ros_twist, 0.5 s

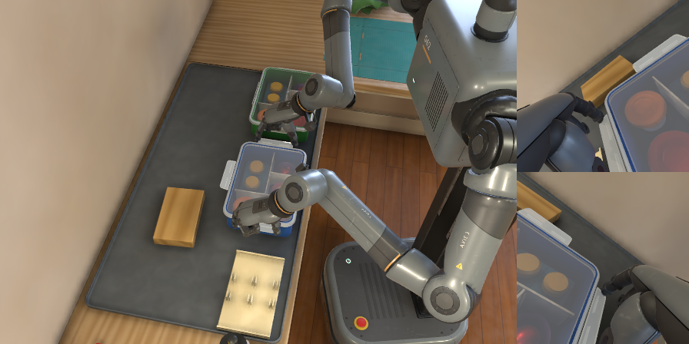R 425 -171 75, 0 0 -100, 93 -37 1, 60, tips 16 -6 124, 28 96 126, 6 45 64, -14 43 57. L 503 113 72, 0 0 -100, -99 17 0, 60, tips 17 6 123, 28 -96 125, 6 -45 64, -14 -43 56. Camera 549 785 1126, -5 -63 -78, -100 7 0

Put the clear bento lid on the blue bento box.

right_twist: {linear: {x: 0.001, y: 0.001, z: -0.013}, angular: {x: 0.00, y: 0.00, z: 0.00}}
right_gripper: {position: 0.063}
right_thumb: {thumb_x: -0.002, thumb_y: -0.024, thumb_z: -0.004}
right_index: {index_x: 0.002, index_y: 0.025, index_z: -0.001}
right_middle: {middle_x: 0.000, middle_y: 0.000, middle_z: 0.000}
right_ring: {ring_x: 0.000, ring_y: 0.000, ring_z: 0.000}
left_twist: {linear: {x: 0.001, y: 0.001, z: -0.014}, angular: {x: 0.00, y: 0.00, z: -0.01}}
left_gripper: {position: 0.062}
left_thumb: {thumb_x: -0.003, thumb_y: 0.028, thumb_z: -0.004}
left_index: {index_x: 0.002, index_y: -0.029, index_z: -0.003}
left_middle: {middle_x: 0.000, middle_y: 0.000, middle_z: 0.000}
left_ring: {ring_x: 0.000, ring_y: 0.000, ring_z: 0.000}
